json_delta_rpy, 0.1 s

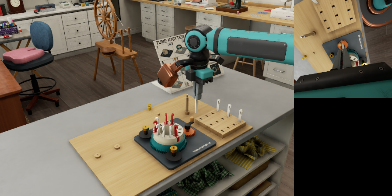R 533 128 188, 0 -1 -100, -98 18 0, 4. Camera -83 839 674, 71 -54 -46, -62 -78 -5

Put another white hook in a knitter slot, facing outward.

{"arm": {"position": {"x": 11.4, "y": 22.1, "z": 9.0}, "rotation": {"roll": 0.1, "pitch": 0.1, "yaw": 11.1}, "grip": 0.00}}
